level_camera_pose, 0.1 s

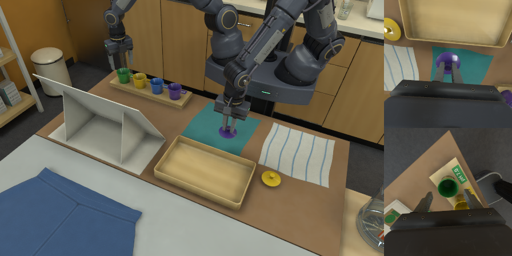R -296 706 1156, 1 100 0, 82 0 57, 78. L 152 708 753, 0 100 0, -91 0 42, 17. Base. Camera 822, 2 69 73, 100 -3 0
R426677539501600500582500557078 L538677438500600500409500542017 B500500500

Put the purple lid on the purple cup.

L530677449500600500410499543000
